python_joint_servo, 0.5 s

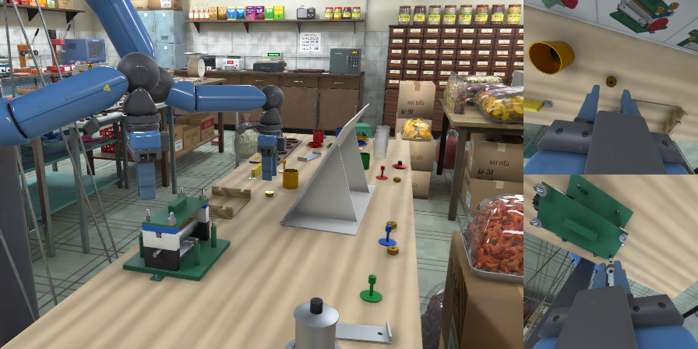R joints -21 -19 130 0 -110 -4, 292 -134 990, 0 0 -100, 43 -90 0, 15. L joints 16 17 71 0 -89 -31, 521 345 891, -1 0 -100, -25 -97 0, 40. Torso joints 829. Base. Camera 545 -972 1273, -3 96 -28, 100 4 1
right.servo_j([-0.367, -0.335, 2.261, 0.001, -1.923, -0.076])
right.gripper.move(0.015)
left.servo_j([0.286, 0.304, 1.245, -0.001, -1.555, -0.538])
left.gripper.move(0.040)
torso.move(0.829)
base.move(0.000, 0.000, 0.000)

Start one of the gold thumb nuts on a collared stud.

right.servo_j([-0.369, -0.345, 2.230, 0.002, -1.882, -0.074])
right.gripper.move(0.000)
left.servo_j([0.284, 0.305, 1.196, 0.001, -1.497, -0.509])
